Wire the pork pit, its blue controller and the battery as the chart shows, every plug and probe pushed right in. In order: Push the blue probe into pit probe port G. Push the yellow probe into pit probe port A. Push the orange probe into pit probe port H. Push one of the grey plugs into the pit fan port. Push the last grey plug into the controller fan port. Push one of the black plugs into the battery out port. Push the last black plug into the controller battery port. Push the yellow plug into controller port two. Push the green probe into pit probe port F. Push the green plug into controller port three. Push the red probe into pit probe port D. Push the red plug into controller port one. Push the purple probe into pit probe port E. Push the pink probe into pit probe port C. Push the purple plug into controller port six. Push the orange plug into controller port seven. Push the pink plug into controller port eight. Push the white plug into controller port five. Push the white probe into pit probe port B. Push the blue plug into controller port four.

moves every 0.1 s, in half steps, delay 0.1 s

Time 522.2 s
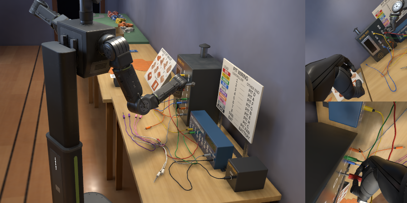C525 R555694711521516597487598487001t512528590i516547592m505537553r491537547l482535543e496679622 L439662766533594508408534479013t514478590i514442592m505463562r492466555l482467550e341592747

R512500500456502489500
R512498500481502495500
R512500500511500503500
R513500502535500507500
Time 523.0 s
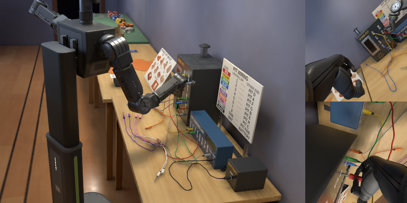C525 R555693711521512597485599491001t511529590i516547592m505537553r491537547l482535543e495679622 L439662766533594508408534479013t514478590i514442592m505463562r492466555l482467550e341591747

hold
R509498499502500499500
R506498499
R506498499509500499500
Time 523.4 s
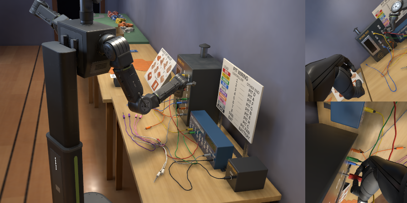C525 R556693711521511597485599493001t512528590i516547592m505537553r491537547l482535543e495679622 L439662766533594508408534479013t514478590i514442592m505463562r492466555l482467550e341591747

R509498499524500504500
R512498500536500509500
R513498499544500511500
R513500499
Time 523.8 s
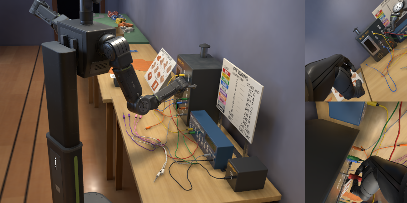C525 R557693712521496598481598508001t512529590i516547592m505537553r491537547l482535543e493680621 L439662766533594508408534479013t514478590i514442592m505463562r492466555l482467550e341591747

R512500500504500500500
R512498500477500493500
R512498500460500489500
R513498499453500489500
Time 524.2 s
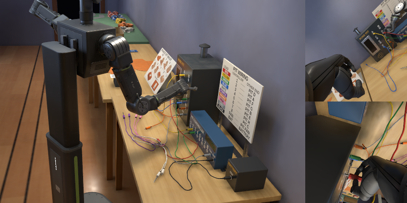C525 R557693712520500598482598503001t512528590i516547592m505537553r491537547l482535543e494679622 L439662766533594508408534479013t514478590i514442592m505463562r492466555l482467550e341591747

R513498499453500489500
R513498499452500490500
R512498500452500490500
R513500499467500492500
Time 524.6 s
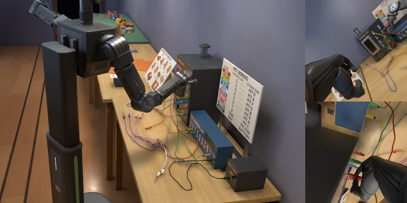C525 R558694712521525595488597477001t512528590i516547592m505537553r491537547l482535543e500677625 L439662766533594508408534479013t514478590i514442592m505463562r492466555l482467550e341592747

R513500499496500498500
R513500499524500504500
R512500500540500508500
R512498500547500511500
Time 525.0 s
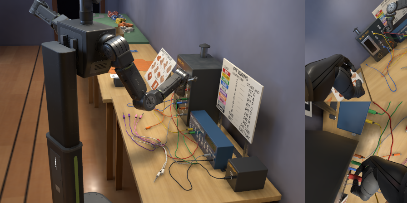C525 R559694712521521596488597481001t512528590i516547592m505537553r491537547l482535543e500677625 L439662766533594508408534479013t514478590i514442592m505463562r492466555l482467550e341592747

R512498500548500510500
R511498498540500508500
R509498499526502505500
hold
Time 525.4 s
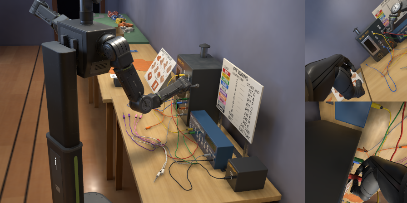C525 R560693712520500598482598503001t512529590i516547592m505537553r491537547l482535543e496679623 L439662766533594508408534479013t514478590i514442592m505463562r492466555l482467550e341591747

hold
hold
R508498498504500500500
R508498498515500502500
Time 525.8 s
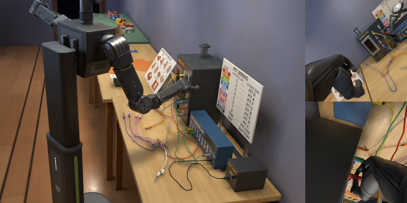C525 R560693712521498598482598506001t512529590i516547592m505537553r491537547l482535543e496679623 L439662766533594508408534479013t514478590i514442592m505463562r492466555l482467550e341591747

R508498498526500505500
R509498499513500502500
R509498499488500496500
R509496499466500490500
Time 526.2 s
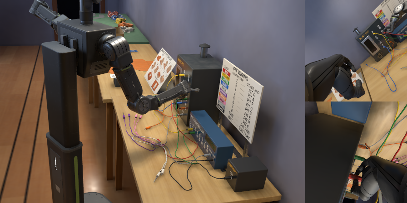C525 R560693712521492598481597512001t512529590i516547592m505537553r491537547l482535543e495679623 L439662766533594508408534479013t514478590i514442592m505463562r492466555l482467550e341591747

R509496499459500490500
R511496498467500492500
hold
hold
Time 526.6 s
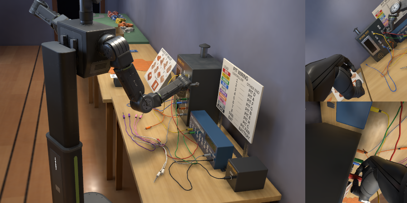C525 R560693712521510597485599493001t512529589i516548593m505537553r491537547l482535543e498678624 L439662766533594508408534479013t514478590i514442592m505463562r492466555l482467550e341592747

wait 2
R506500499
R506498499t504512495i502488492m500500502r500499502l500500501
Rt503502499i500499497m500499506l501498504
R506498499t503495502i499507499m500500507r501497506l501497505
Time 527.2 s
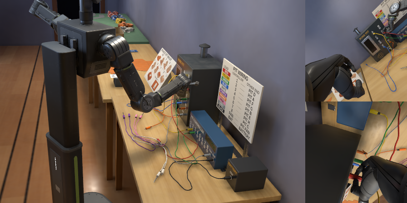C525 R560693712521511597485599492001t512529589i516548593m505537554r491536548l481535543e498678624 L439662766533594508408534479013t514478590i514442592m505463562r492466555l482467550e341591747

R503500498t503494502i499507499m500500505r500498506l501498505
R498500497t502494501i499506499r500499505l500499504
Rt500497500i499503500m500500503
Rt500499499m500500503r500500502
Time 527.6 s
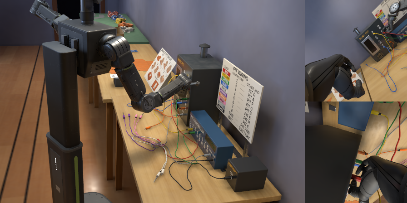C525 R561693712521511597485599492011t515523591i515556591m505537560r491534554l482532549e498678624 L440663766533594507408534479013t514478590i514442592m505463562r492466555l482467550e341591746

Rt500501500i500499501m499500504
Ri500499500
Rm500500503
hold
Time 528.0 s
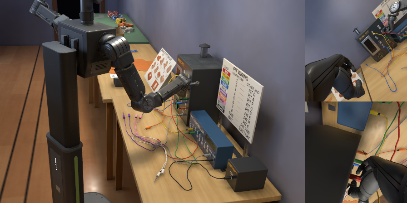C525 R560693712521511597485599492010t515524591i514556592m505536562r491534556l482532550e498678623 L440662766533594508408534479013t514478590i514442592m505463562r492466555l482467550e341591746

R500500493499498498500
R501502483493494492500
R503506466485488483500
R505512443476480475500m500500499
R504520425469472468500t500499500e537482422
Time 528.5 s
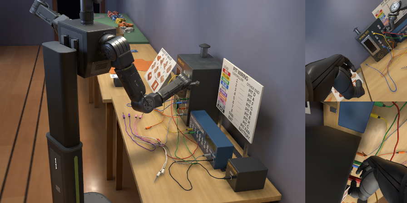C525 R561694709517515597491599487010t515524591i514556592m505536564r491534556l482532550e499677620 L440663767533594507408534479013t514478590i514442592m505463562r492466555l482467550e341591746

R500528416463468462500e546472402
R491536412460464461500t500498500i500502500m500500499e538470397
R480540409459462459500e520472406
R467544408460460461500
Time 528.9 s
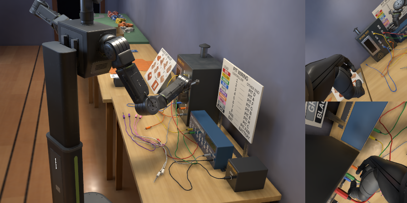C525 R560699696505532594516593467012t515522591i514556592m505536563r491534556l482532550e505673604 L440662766533594508408534479013t514478590i514442592m505463562r492466555l482467550e341591746

R459548406462458460500
R450550406463456459500
R447552406464456461500
R444552408463456462500
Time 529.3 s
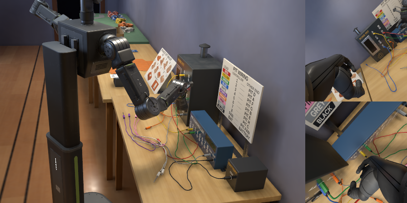C525 R553708680494553585546577456013t515522591i514557592m505536562r491534556l482532550e503669588 L440662766533594507408534479013t514478590i514442592m505463562r492466555l482467550e341591746

R446554411464456463500
R446554416464454463500e489462427
R448556419462454465500
R449554423461452467500
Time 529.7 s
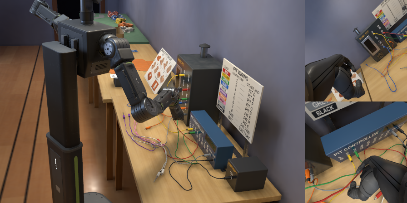C525 R544718665487571569572555457013t515522591i514557592m505536562r491534556l482532550e500664576 L440662766533594507408534479013t514478590i514442592m505463562r492466555l482467550e341591747

R451550431462452469500
R452544445462450469500
R456534461465450470500
R456526478465448472500
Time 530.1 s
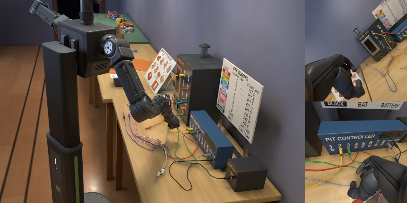C525 R536726654486586548590532470013t515522591i514557592m505536562r491534556l482532550e499660570 L440662766533594508408534479013t514478590i514442592m505463562r492466555l482467550e341591747

R459524487466446474500
R466526495466446474500
R473534498465446477500
R479540501465448477500e512512523
